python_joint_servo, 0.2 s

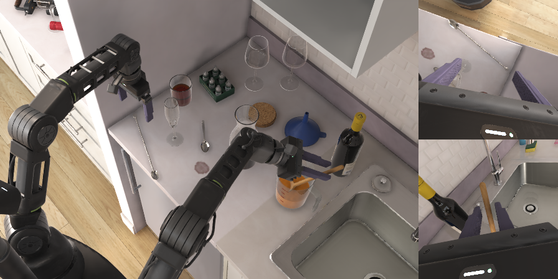R joints -24 45 -15 72 -78 60 -73, 750 -269 208, 57 -67 -48, -80 -59 -12, 30. L joints -21 24 -33 76 -7 80 -8, 546 305 184, 0 0 -100, 0 100 0, 110. Torso joints 549. Camera -24 -557 1527, 40 38 -84, 69 -73 -1
right.servo_j([-0.420, 0.782, -0.266, 1.251, -1.359, 1.048, -1.275])
right.gripper.move(0.030)
left.servo_j([-0.369, 0.425, -0.570, 1.330, -0.123, 1.394, -0.136])
left.gripper.move(0.110)
torso.move(0.549)

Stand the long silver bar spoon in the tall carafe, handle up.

right.servo_j([-0.465, 0.733, -0.265, 1.317, -1.362, 1.081, -1.253])
left.servo_j([-0.370, 0.424, -0.570, 1.331, -0.123, 1.393, -0.135])
